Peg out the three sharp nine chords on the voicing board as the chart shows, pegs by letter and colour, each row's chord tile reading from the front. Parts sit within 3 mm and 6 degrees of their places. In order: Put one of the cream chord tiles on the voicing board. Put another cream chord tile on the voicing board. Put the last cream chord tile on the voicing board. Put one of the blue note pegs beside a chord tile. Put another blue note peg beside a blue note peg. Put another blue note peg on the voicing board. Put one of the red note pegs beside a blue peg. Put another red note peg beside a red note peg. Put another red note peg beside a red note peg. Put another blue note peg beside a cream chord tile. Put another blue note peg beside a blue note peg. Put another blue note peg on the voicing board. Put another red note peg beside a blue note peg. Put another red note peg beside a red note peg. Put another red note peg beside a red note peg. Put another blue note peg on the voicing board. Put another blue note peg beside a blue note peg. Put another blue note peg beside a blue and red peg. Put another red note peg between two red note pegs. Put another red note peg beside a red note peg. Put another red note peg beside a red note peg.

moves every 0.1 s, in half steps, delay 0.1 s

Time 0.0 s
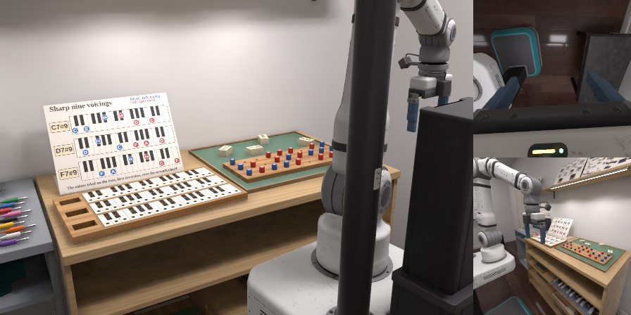C519 R619585532501600501582499557110e564495464

hold
B500500497
B501500490
B502500479
B503500465
R502500499 B505500452
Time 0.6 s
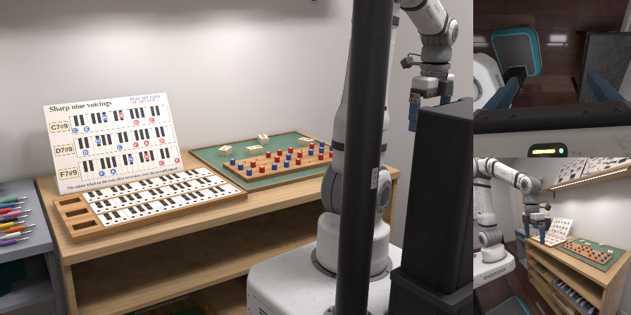C519 R622585531501600501584499554110e564495465

B505500439
B506500427
B507500415
R502500499 B508500405
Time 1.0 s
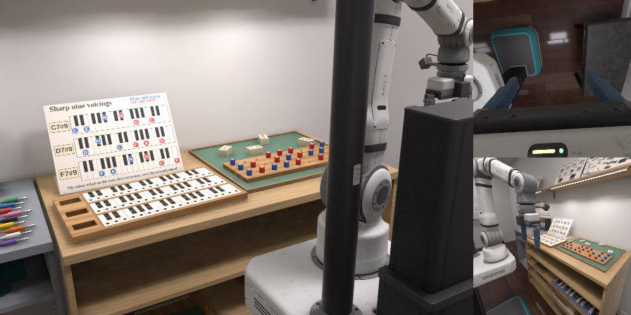C519 R631585526501600501589499545110e566495466

B508501397
B508501390
R499498496 B509500386
R503502501500502500500 B510499381
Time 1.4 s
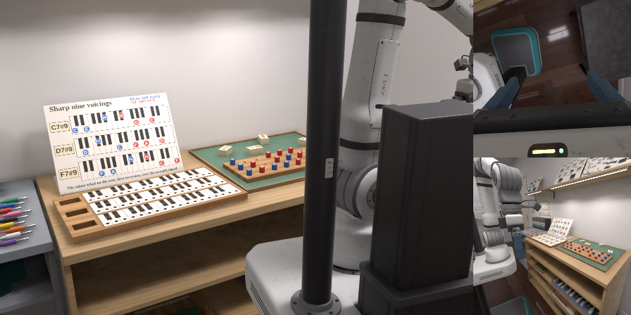C519 R645584513501600501597499525110e569495469

B509502381
R494498496 B508502380
B511499383
R509504508 B509501388
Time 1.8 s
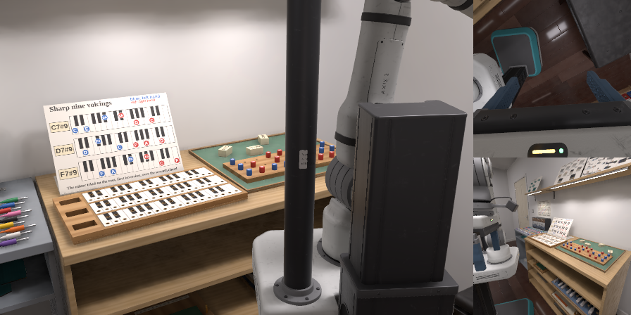C519 R661585494501600500600499496110e575495472

B504506401
B507501412
B507499422
R506506506 B505504435
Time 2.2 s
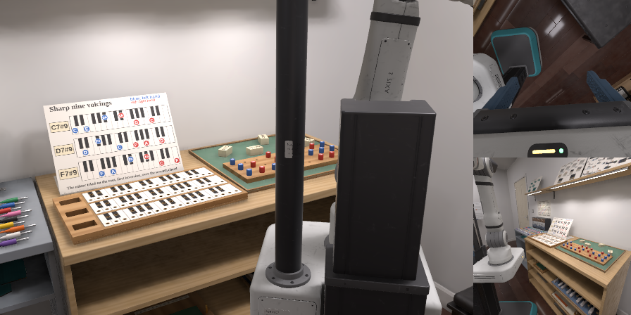C519 R667585477501600500598499478110e578495471

B506502441
B505501449
B502503462
R493496498500498500500 B502503474
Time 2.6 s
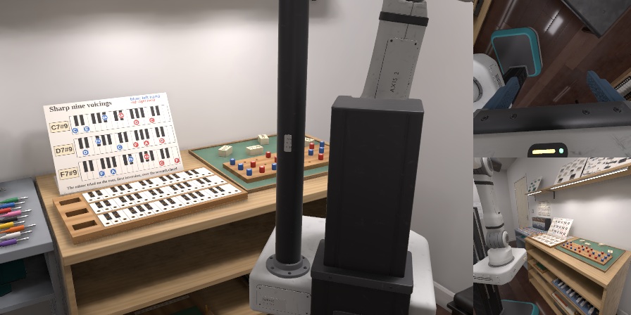C519 R669585467500600500594499467110e580495471

hold
hold
hold
hold
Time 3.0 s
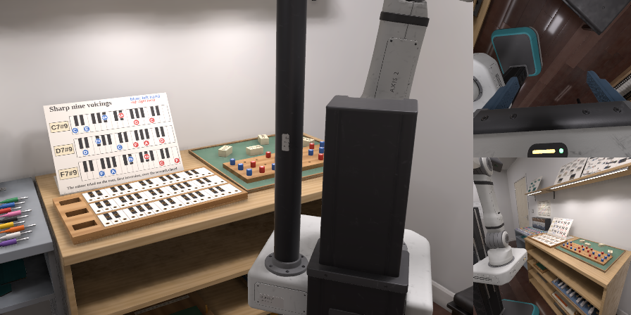C519 R668585464501600500594499465110e581495471

hold
hold
hold
hold
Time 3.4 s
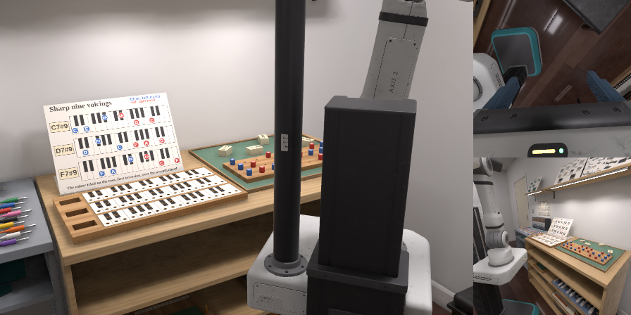C519 R668585464501600500594499465110e581495471

hold
B500500500
B501500504
B505500513
B508500526
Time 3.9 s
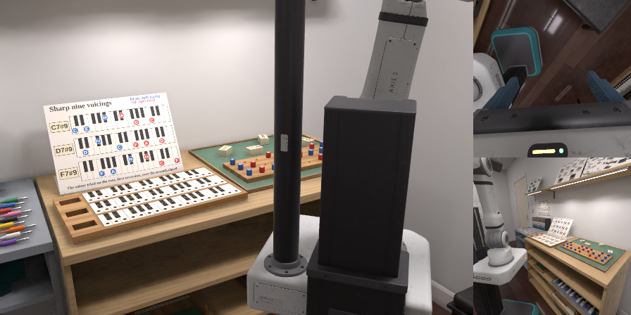C519 R668585464501600500594499465110e581495472

B511500539
R500500500 B514500554
B517501565
B519500575
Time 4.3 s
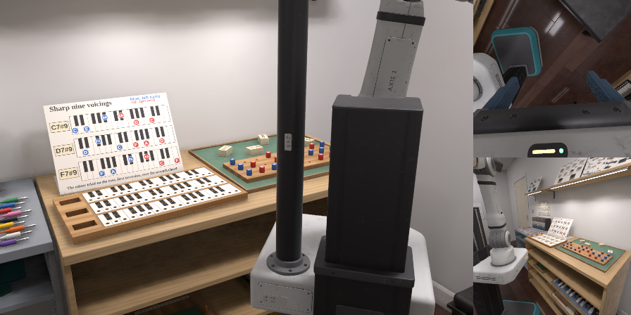C519 R669585476501600500596499472110e581495477

R501500502 B521500584
B524501592
B524499597
B524498605
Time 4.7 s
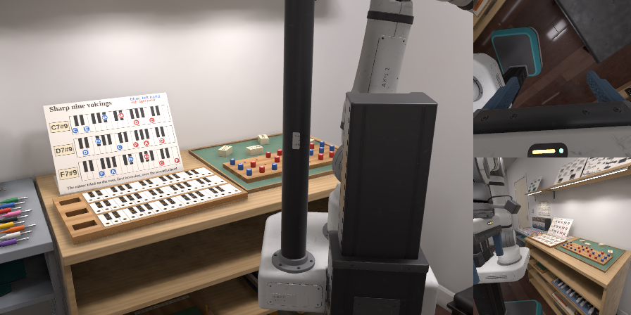C519 R665585505501600500599499490110e579495489

B526502609
B526501611
B523498606
B523501605
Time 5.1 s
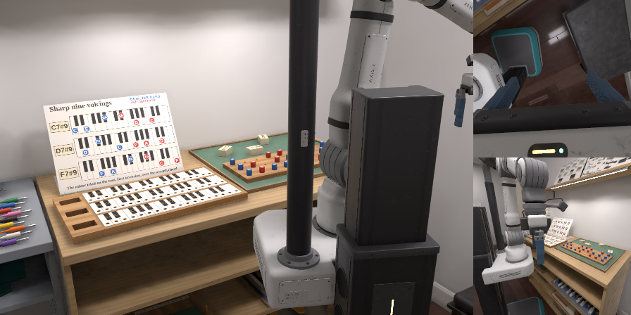C519 R654584538501600500599499513110e575495502

R494500502500498500500 B523505597
B518500585
R515502493 B516501578
B515505560
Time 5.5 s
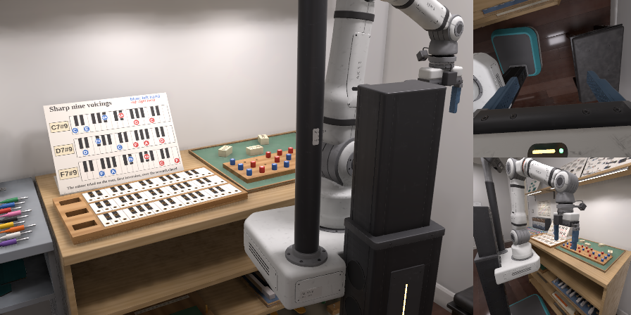C519 R637585568500600500592500538110e567495515

B511503548
R507502496 B508502539
R509502495501502502500 B505505524
hold
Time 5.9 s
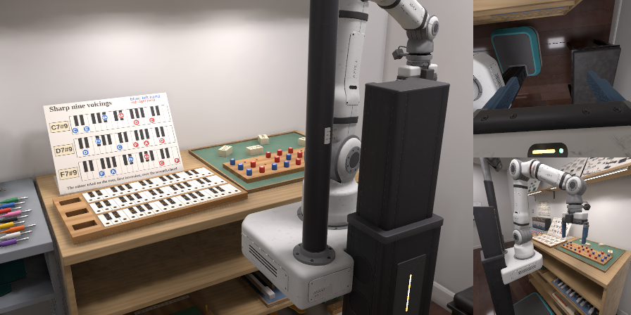C519 R627585579500600500588500548110e563495518

hold
R506500498500500500500
hold
hold
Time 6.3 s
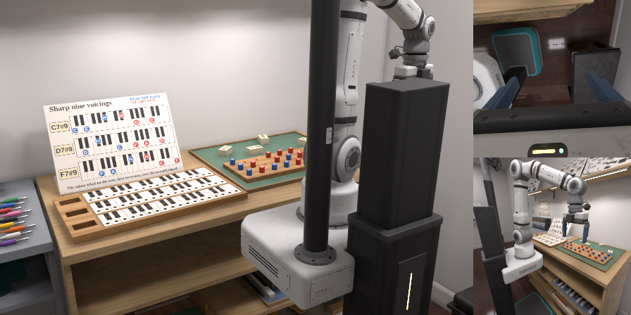C519 R626585580500600500588500548110e563495518

hold
hold
hold
hold
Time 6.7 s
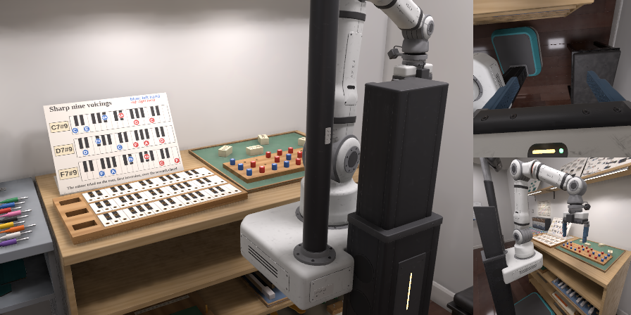C519 R625585580501600500588499548110e563495518

hold
R489502506500500500460 B500500500
R477504514500500500460
R458508526500502500460
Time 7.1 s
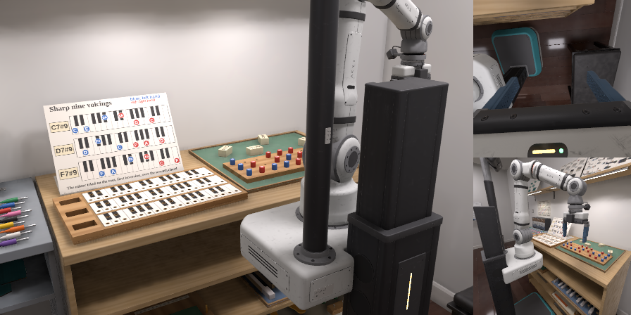C519 R623585581501600500588499548103e563495518

R441512538500504500460
R426516550500506500460
R417518555503510501465
R413520556503514501500
